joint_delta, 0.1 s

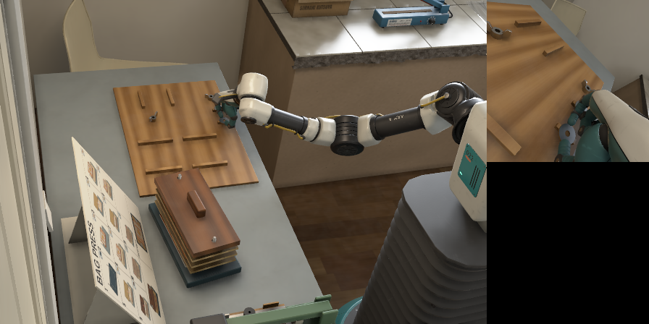R joints 42 30 75 -8 -96 61, 536 -554 13, 0 0 -100, 21 -98 0, 13, tips 18 27 107, 18 65 109, 6 44 67, -10 40 60, -21 40 54. Torso joints 242. Base. Camera 1068 904 1251, -29 -69 -67, -95 29 12

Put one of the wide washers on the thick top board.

R505501503500493496487t499503498i501494498m500500498r500501499l500501499 B500500500
